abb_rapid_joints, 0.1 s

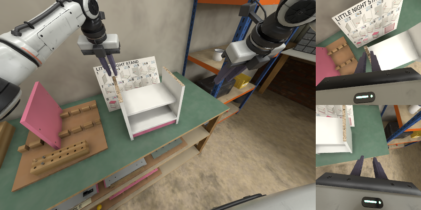R joints 124 74 -99 121 85 -92 47, 461 -363 355, 46 -13 -88, -6 -99 12, 36. L joints 96 0 -65 38 64 -92 28, 682 56 327, 33 -4 -94, -12 -99 0, 16. Torso joints 392. Base. Head -15 43. Camera 150 -21 586, 70 -19 -69, -26 -97 0
T_ROB_R: MoveAbsJ [124.3,73.6,-98.9,120.7,84.9,-92.4,46.7], vmax, fine, tool0;
T_ROB_R: g_MoveTo 35.9;
T_ROB_L: MoveAbsJ [95.6,-0.2,-65.1,38.3,64.0,-92.4,28.0], vmax, fine, tool0;
T_ROB_L: g_MoveTo 16.0;
Set_torso [392.4];
Set_base [0.0,0.0,0.0];
Set_head [-14.9,43.4];

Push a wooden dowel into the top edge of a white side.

T_ROB_L: g_MoveTo 0.0;
Set_base [0.0,-0.1,0.0];
